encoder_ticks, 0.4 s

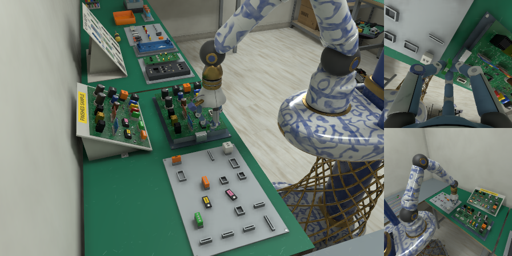R joints -24 28 -25 115 21 41 66, 473 25 94, 0 2 -100, 16 -99 -2, 4, tips 0 -13 146, 5 6 144, -6 6 143. Torso joints 535. Base. Camera 632 792 697, -10 -78 -62, -99 14 -2
1779,2372,1759,3356,2282,2510,2800,4,0,-13,146,5,6,144,-6,6,143,535,0,0,2048

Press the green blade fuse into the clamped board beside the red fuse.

1940,2379,1752,3344,2286,2527,2631,9,0,8,133,-13,-8,128,12,-7,129,535,0,0,2048
